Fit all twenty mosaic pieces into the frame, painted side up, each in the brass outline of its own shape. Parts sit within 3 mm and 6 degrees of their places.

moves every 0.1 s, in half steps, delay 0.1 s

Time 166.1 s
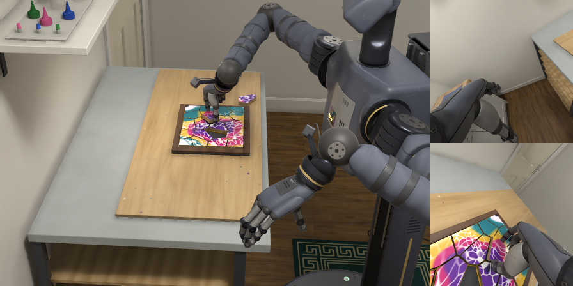C533 R501741674500600500465500594027t515517624i515575625m506545563r490543556l478541551e552675719 L531694478500600500598500519096t515512623i521394624m504394625r487393622l472396602e626676453

R504508502t500510499i501490498
R504508502t500504500i500496500
R502506502t500499500i500501500
R502504502t500499500i500502500
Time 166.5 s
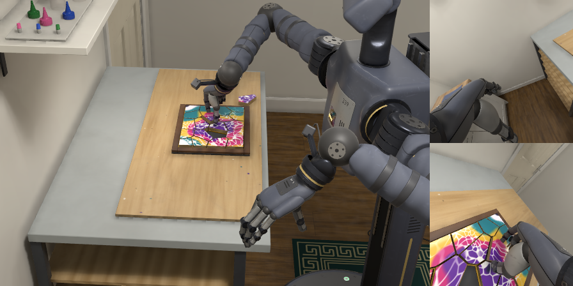C533 R501742675500600500464500593028t514517624i515575625m506545563r490543556l478541551e553676719 L531694478500600500598500519096t515512623i521394624m504394625r487393622l472396602e626676453

Rt500497500i500503500
Rt500497500i500503500
Ri500503500
Rt500499500
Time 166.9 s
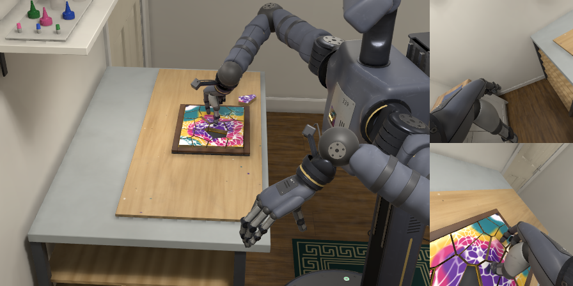C533 R501742675500600500464500593032t514514624i515578625m506545563r490543556l478541551e553676719 L531694478500600500598500519096t515512623i521394624m504394625r487393622l472396602e626676453

Ri500502500
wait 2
R502496500
R500490498
R488490481m500499504r500499502l500499502
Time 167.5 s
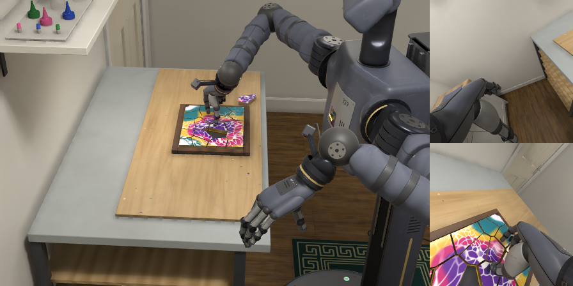C533 R501742675500600500464500593034t514513624i515580625m506545563r490543556l478541551e553676719 L531694478500600500598500519096t515512623i521394624m504394625r487393622l472396602e626676453

R476498464t501500500m500498507r500498506l501498506
R472504459m500498507r500499505l500499504
R474506463m500500506r500499503
R486508479m500501505r500498503l500500502
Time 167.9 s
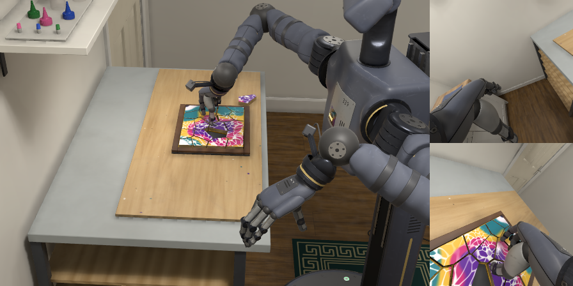C533 R497741669500600500464500593033t515513624i515580625m506543569r490541561l478540555e545674715 L531694478500600500598500519096t515512623i521394624m504394625r487393622l472396602e626676453

R499510494500500502500r500498504
R509508505
R513504509l501500502
R513502509r500501501
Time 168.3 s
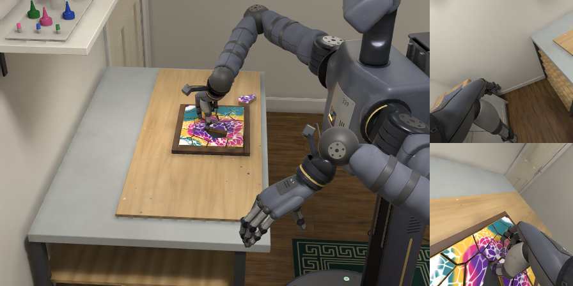C533 R495742666499600500464500593034t515513624i515580625m506544574r490539564l478540557e541675713 L531694478500600500598500519096t515512623i521394624m504394625r487393622l472396602e626676453

R513502509r500501501
R509500507i500501500l500500501
R506498503
hold
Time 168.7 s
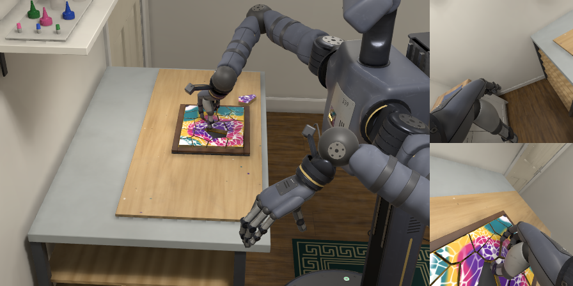C533 R497742668499600500464500593033t515513624i516579625m506544574r490540566l479540559e544675714 L531694478500600500598500519096t515512623i521394624m504394625r487393622l472396602e626676453

Ri498501500
hold
hold
Ri498501500
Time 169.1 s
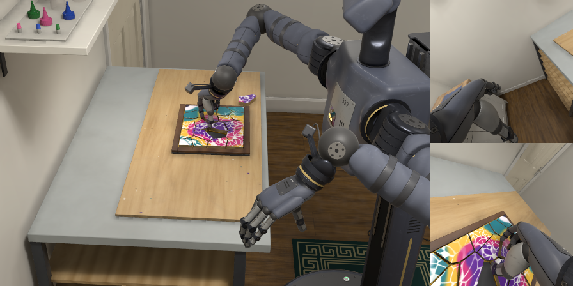C533 R497742668499600500464500593034t515513624i516580625m506544574r490540566l478540559e544675714 L531694478500600500598500519096t515512623i521394624m504394625r487393622l472396602e626676453

R506498501
R506492501e487488491
R503492510
R496496523
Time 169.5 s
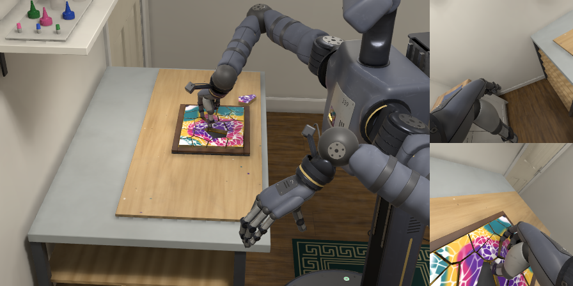C533 R497741667499600500464500593034t515513624i515581625m506544574r490540566l478540559e544674714 L531694478500600500598500519096t515512623i521394624m504394625r487393622l472396602e626676453

R491502529
R491506531
R494510523
R499512510i501500500
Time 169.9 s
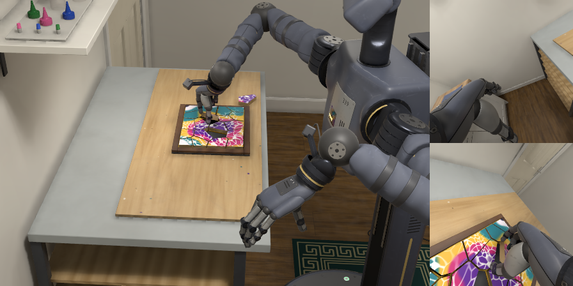C533 R495741673499600500464500593034t515513624i514581625m506544574r490540566l478540559e547674717 L531694478500600500598500519096t515512623i521394624m504394625r487393622l472396602e626676453

R502510504
R509506505
R513502509
R515502512
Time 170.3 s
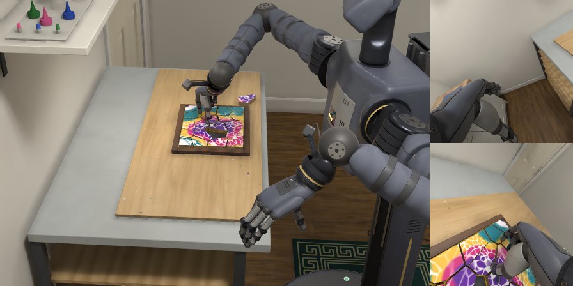C533 R495742674499600500464500593034t515513624i515581625m506544574r490540566l478540559e549675717 L531694478500600500598500519096t515512623i521394624m504394625r487393622l472396602e626676453

R511502511
R507498505t498501500
Rt496502500
hold
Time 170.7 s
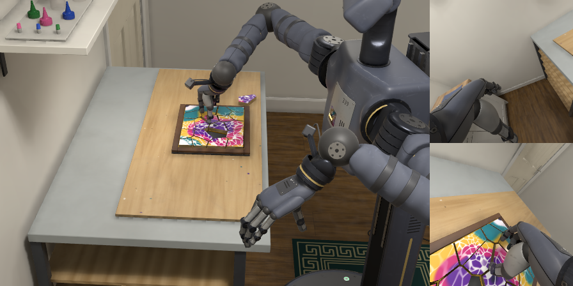C533 R497742676499600500464500593036t518511624i515581625m506544574r490540566l478540559e551675719 L531694478500600500598500519096t515512623i521394624m504394625r487393622l472396602e626676453

Rt495503500
hold
Rt495504500
R504498502t494504500
R504490504
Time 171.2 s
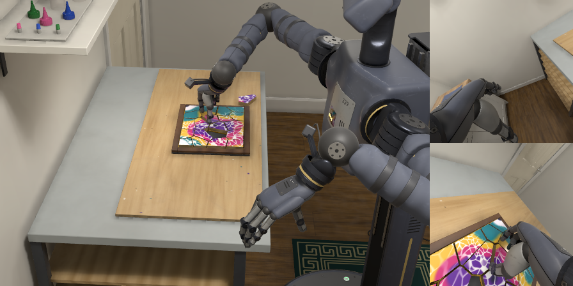C533 R496742676499600500464500593036t517511625i515581625m506544574r490540566l478540559e551675719 L531694478500600500598500519096t515512623i521394624m504394625r487393622l472396602e626676453

R501488494t494504499
R498494478t495504499
R492502467
R492506465t502499500
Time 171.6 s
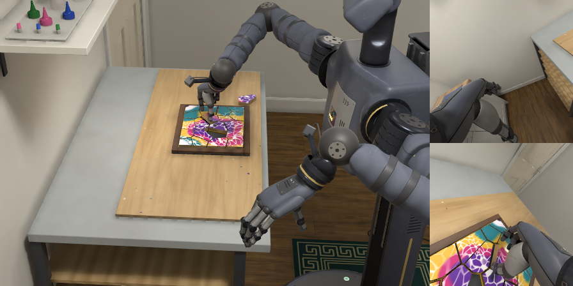C533 R496740674499600500464500593032t511515624i515581625m506544574r490540566l478540559e549674718 L531694478500600500598500519096t515512623i521394624m504394625r487393622l472396602e626676453

R495510472t504498500
R499512488
R504512500t502498500
R511506505
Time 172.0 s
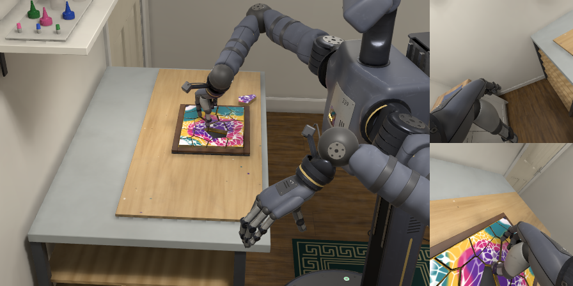C533 R495742668499600500464500593033t514514624i515581625m506544574r490540566l478540559e543674714 L531694478500600500598500519096t515512623i521394624m504394625r487393622l472396602e626676453

R517502506
R517502506
R515500504
R508496503
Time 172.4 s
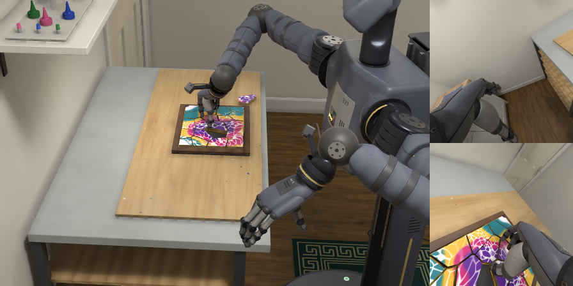C533 R497742669499600500464500593034t515513624i515581625m506544574r490540566l478540559e545675715 L531694478500600500598500519096t515512623i521394624m504394625r487393622l472396602e626676453

hold
hold
hold
R511492513500492500500
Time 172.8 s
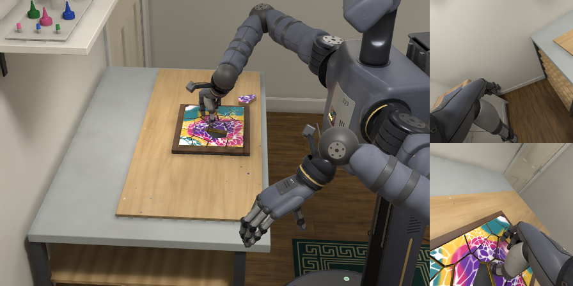C533 R498742669499600500464500593034t515513624i515581625m506544574r490540566l478540559e546675716 L531694478500600500598500519096t515512623i521394624m504394625r487393622l472396602e626676453

R523486528500484500500t500498500i500502500
R542488552500470500500
R558492572500458500500
R567496583500450500500
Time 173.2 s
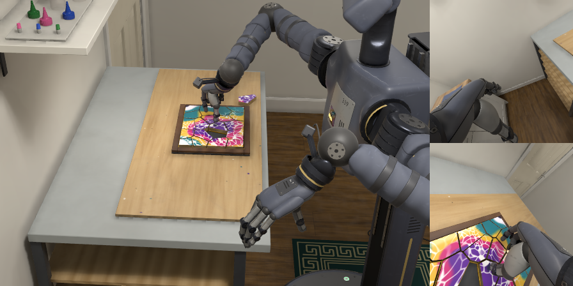C533 R502740675500600500453500588036t515512624i515582625m506544574r490540566l478540559e557676721 L531694478500600500598500519096t515512623i521394624m504394625r487393622l472396602e626676453

R572500587500446500500
R574504593500444500500e703484495
R577506598500442500500e689454466 Le477496496
R572508595502446500500e652450454
